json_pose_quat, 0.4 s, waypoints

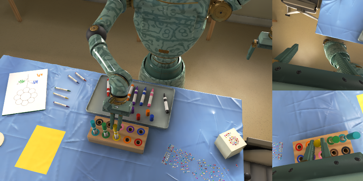R 745 -117 146, 51 -1 -86, -1 -100 0, 18. L 362 440 304, 0 0 -100, 0 -100 0, 110. Base. Camera 1195 73 1046, -58 -13 -80, -23 97 1
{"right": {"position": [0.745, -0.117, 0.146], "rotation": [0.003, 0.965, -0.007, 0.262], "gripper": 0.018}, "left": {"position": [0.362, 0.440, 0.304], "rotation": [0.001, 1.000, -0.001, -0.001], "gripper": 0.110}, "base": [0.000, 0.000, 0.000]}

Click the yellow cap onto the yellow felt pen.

{"right": {"position": [0.745, -0.117, 0.139], "gripper": 0.033}, "left": {"position": [0.363, 0.440, 0.304]}}
